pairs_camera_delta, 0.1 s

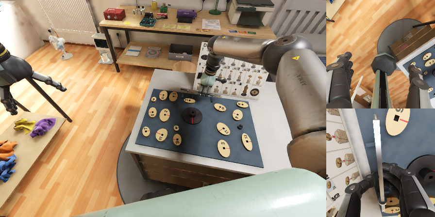R 242 -99 847, -3 61 79, -26 76 -59, 4, tips 0 -11 144, 23 10 146, 0 10 147, -23 10 147. L -425 -40 473, 0 61 79, 82 -45 35, 126, tips 0 76 145, 23 -74 147, 0 -74 147, -23 -74 147. Base. Camera 680, 0 -61 -79

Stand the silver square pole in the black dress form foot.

R: position x=+0 y=-15 z=-29 rotation rx=+0.0 ry=+2.8 rz=+13.8 grip=-4 thumb thumb_x=+0 thumb_y=+24 thumb_z=-13 index index_x=+0 index_y=-13 index_z=-5 middle middle_x=+0 middle_y=-14 middle_z=-6 ring ring_x=+0 ring_y=-15 ring_z=-6 | L: position x=+0 y=+0 z=-1 rotation rx=+0.1 ry=+0.0 rz=+0.0 | base forward=+0 left=+0 turn_left=+0.0
